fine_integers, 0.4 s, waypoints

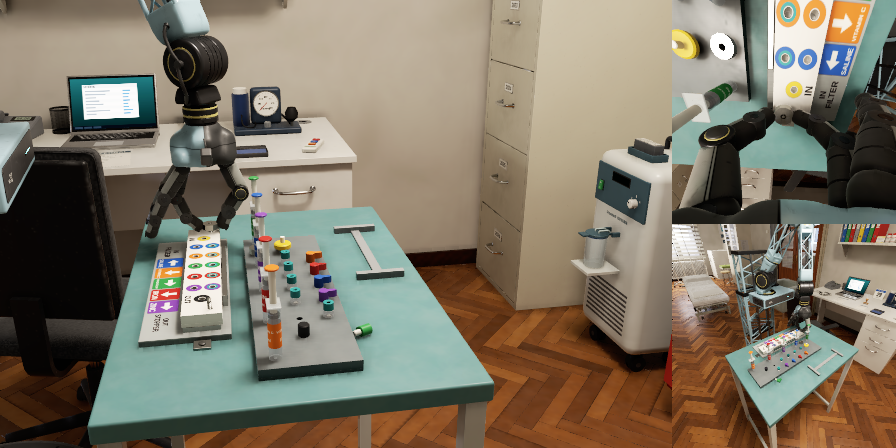R 489 -47 61, 0 0 -100, -100 9 0, 22, tips 0 -24 176, 30 100 174, 0 21 178, -30 102 173. Camera 395 -1228 466, 25 91 -34, 96 -27 -1
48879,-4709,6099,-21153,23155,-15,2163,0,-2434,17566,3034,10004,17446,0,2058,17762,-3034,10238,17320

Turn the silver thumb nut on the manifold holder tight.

48886,-4700,6088,-21705,22645,-14,2008,0,-2533,17565,3034,10005,17398,0,2171,17764,-3034,10202,17286
